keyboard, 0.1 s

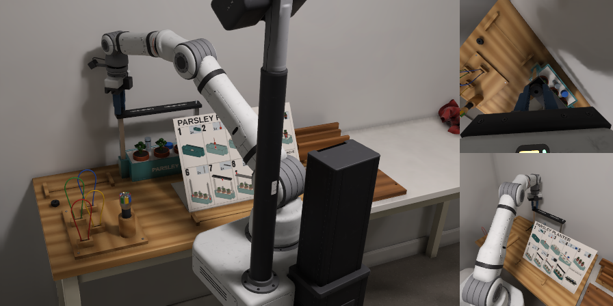R -347 727 1694, 0 100 1, 22 -1 98, 25. Base. Camera 984, 1 46 89, 100 -3 0

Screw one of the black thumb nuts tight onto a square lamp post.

> e12 x7
